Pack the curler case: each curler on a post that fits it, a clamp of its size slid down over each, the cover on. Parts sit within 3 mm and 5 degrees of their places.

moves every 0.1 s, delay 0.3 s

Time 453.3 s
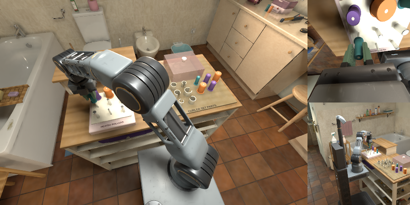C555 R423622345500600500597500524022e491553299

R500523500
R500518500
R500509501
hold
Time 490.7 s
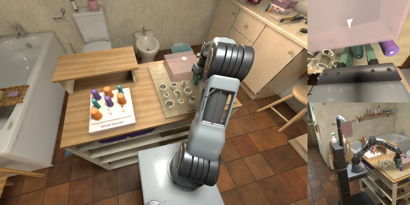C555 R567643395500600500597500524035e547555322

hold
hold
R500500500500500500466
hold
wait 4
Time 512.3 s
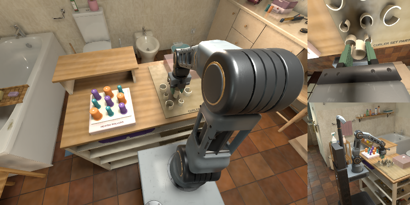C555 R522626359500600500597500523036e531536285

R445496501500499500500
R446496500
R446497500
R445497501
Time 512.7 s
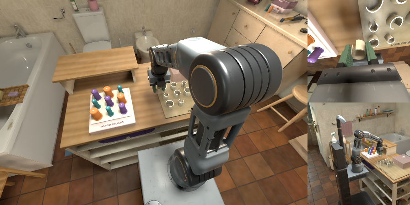C555 R498623359501600500597499524036e526537288

R445497501
R445497501
R445497501
R445497501
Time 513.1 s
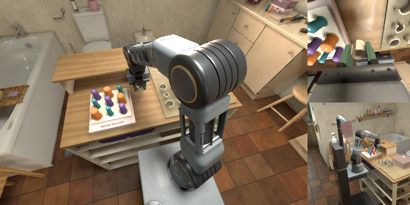C555 R478621359501600500597499524036e520539292

R445497501
R446497501
R446498501
R445499500
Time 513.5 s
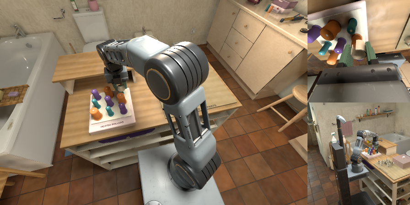C555 R451619360501600500597499524036e506546300

R447501500
R457505501
R470508501
R484506500
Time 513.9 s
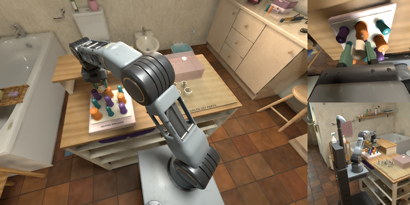C555 R430618360501600500597499524036e495553304

hold
hold
hold
R501504501
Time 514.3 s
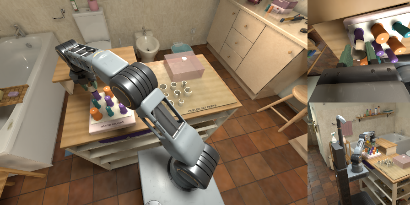C555 R419621360500600500597500524036e485563308

R501509501
R501513501
R501518500
R500527500
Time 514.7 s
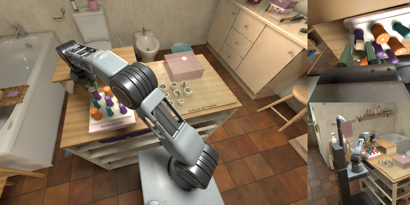C555 R419622360500600500597500524036e485563308

R500534500
R500529500
R500519500
R500510500
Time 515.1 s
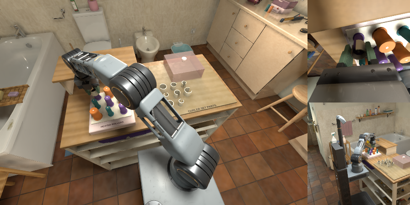C555 R420634360500600500597500524036e484565309

hold
hold
R500501500500500500522
hold
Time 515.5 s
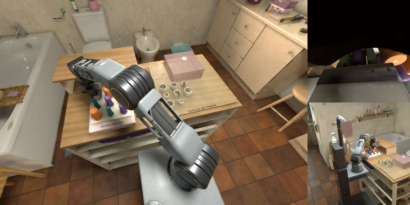C555 R419639360500600500597500524036e483566310

hold
hold
hold
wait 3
R500490500
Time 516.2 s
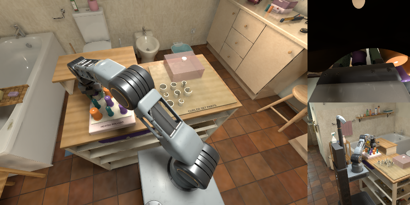C555 R419639360500600500597500524058e483566309

R500474500
R501460500
R503451500
R515458499
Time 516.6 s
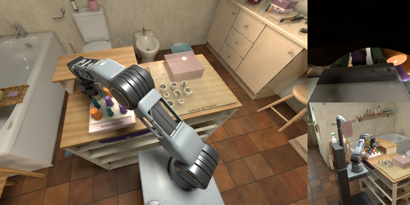C555 R419636360500600500597500524058e484565309

R536477497
R551494495
R555503494
R554508494
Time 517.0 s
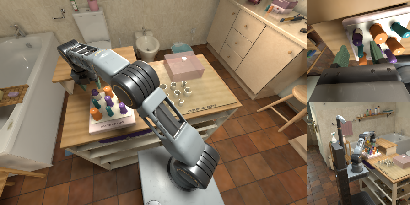C555 R424618360500600501597500524058e492556305

R555510495
R555511495
R554511494
R554511494
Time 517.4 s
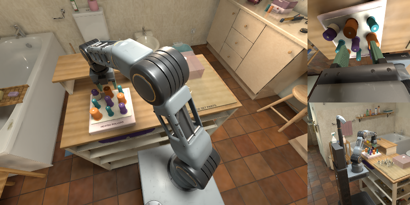C555 R445619358499600501597500524058e503547300

R555511495
R554511495
R554510495
R554511495
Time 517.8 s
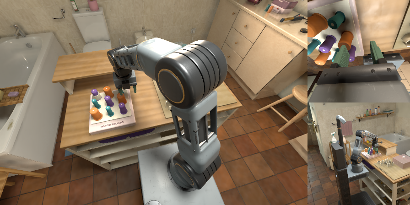C555 R469624355500600501597500524058e516540293

R554512495
R554513495
R553514495
R546516496
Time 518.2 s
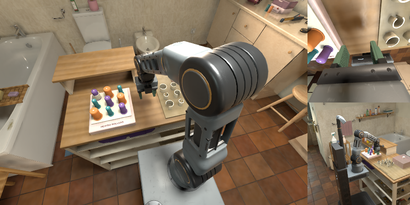C555 R496630352500600500597500524058e526536286

R534517497
R520514498
R509507500
R502501501500501500500
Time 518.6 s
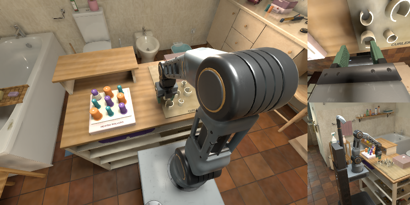C555 R517636350500600500597500524058e530536284

hold
R500500500
R500506500
R499515501
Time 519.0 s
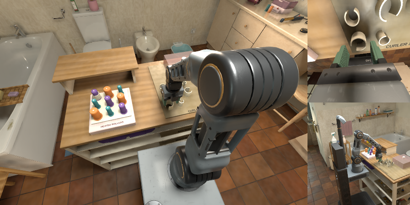C555 R520639350500600500597500524058e531536285

R499520501
R499519501
R500513500
R500506500
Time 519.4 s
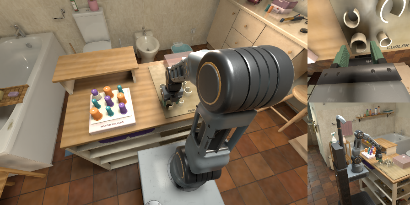C555 R520642350500600500597500524058e530536287

hold
hold
R500500500500500500460
R500500500500500500460
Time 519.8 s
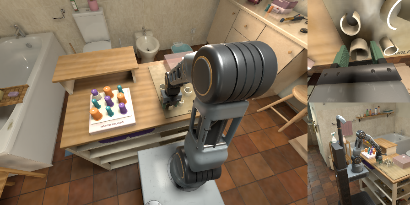C555 R520648350500600500597500524058e529538292

R500500500500500500460
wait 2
R500500500500500500460
R500500500500500500490
R501500500500500500490
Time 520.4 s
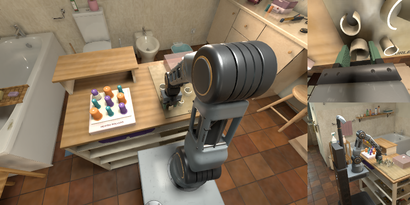C555 R520648350500600500597500524046e529538292

R500497500500500500490
R496484501
R490470502
R479464503
R467465505
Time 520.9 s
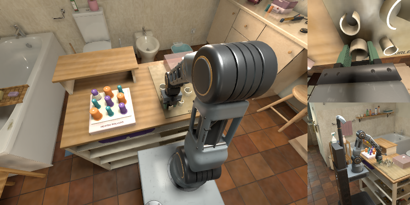C555 R520648350500600500597500523044e529538292

R458470507
R453477508
R450483509499499500500
R448487509
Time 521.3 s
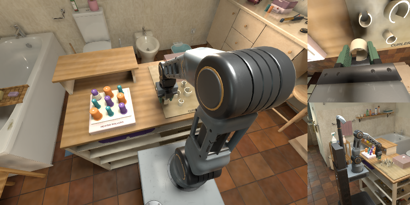C555 R509631352500600501597500523044e528536284

R447490509
R447492508
R447493509
R446494509
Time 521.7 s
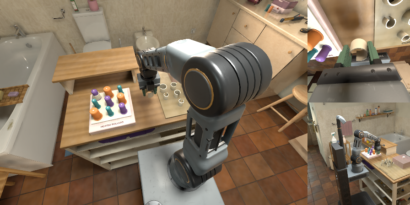C555 R490624355501600500597499524044e524537288

R446495509
R447496509
R447497509
R448499508
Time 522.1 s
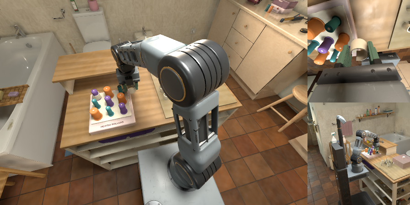C555 R464620359501600500597499524044e511543298

R458503506
R470506505
R484505503
hold
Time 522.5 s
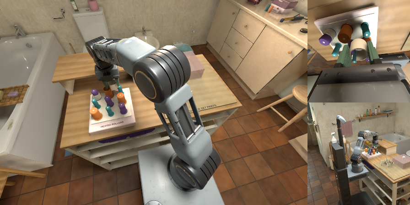C555 R441619363501600500597500524044e498552305

hold
hold
R500505501
R501509501
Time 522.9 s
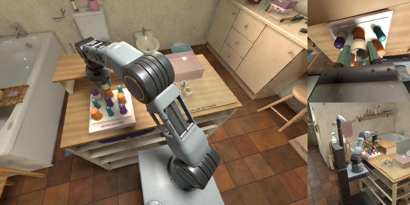C555 R435620364500600500597500524044e495554307

R501514501
R500518500
R500527500
R500533500
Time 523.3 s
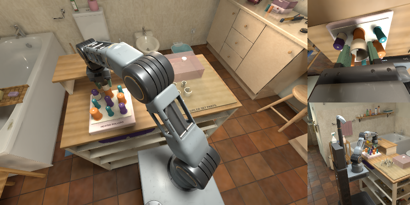C555 R435622364500600500597500524044e495555307

R500529500
R500519500
R501510500
hold
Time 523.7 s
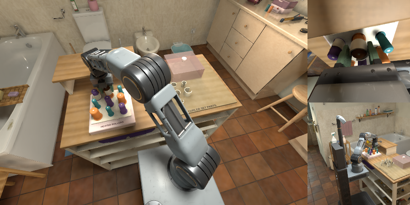C555 R435635364500600500597500524044e493558309

hold
R500501500500500500510
R500501500500500500509
hold
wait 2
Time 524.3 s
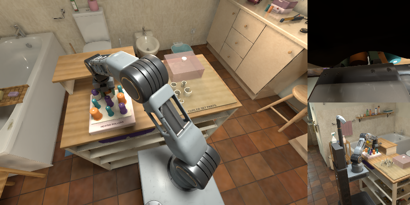C555 R435639364500600500597500524044e492559310

hold
R500490500
R500474501
R501459500
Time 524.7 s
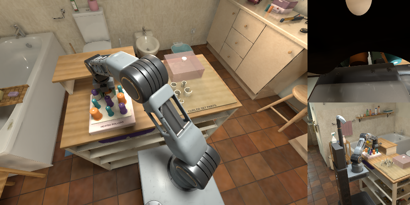C555 R435639364500600500597500524053e492559310

R503451500
R515458499
R535477497
R550494495
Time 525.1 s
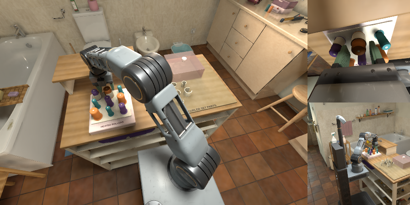C555 R436626364500600500597500524053e494556308

R555504495
R555509495
R555510494
R555510494
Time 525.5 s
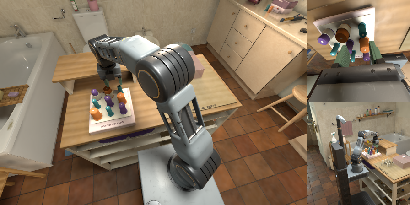C555 R455618362500600500597500524053e507545300

R555511495
R555511495
R554511495
R554511495
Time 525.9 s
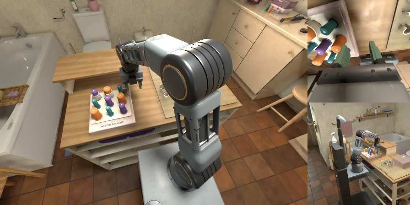C555 R479623360499600500597501524053e519539294

R554511495
R555511495
R555512495
R554514495
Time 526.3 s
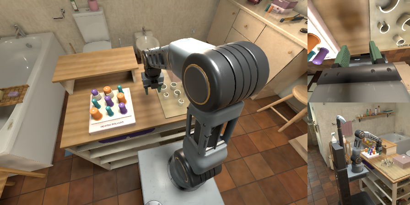C555 R500627358499600500597501524053e525537289

R553515495
R546516496
R535518497
R521514499
